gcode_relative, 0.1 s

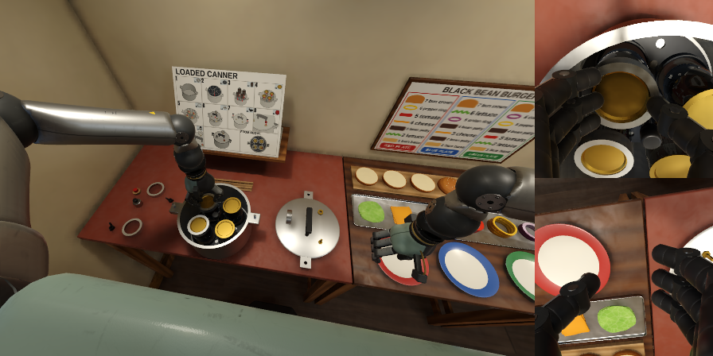R 353 -298 1008, 1 1 -100, 6 100 1, 45, tips 0 -30 145, 23 32 147, 0 32 147, -23 33 147. L 475 288 949, 0 2 -100, 16 -99 -2, 37, tips 0 30 144, 23 -28 146, 0 -25 146, -23 -28 145. Base. Camera 124 9 1591, 60 10 -80, 16 -99 0

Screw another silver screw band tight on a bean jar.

T1 G91 G1 X0.0 Y0.0 Z0.0 A0.0 B0.0 C0.0 S45.3
T2 G91 G1 X-0.5 Y-0.1 Z-1.7 A0.0 B-0.1 C-3.4 S19.8
T2 M100 (thumb) 0.0 -1.1 -0.2
T2 M100 (middle) 0.0 1.2 -0.1
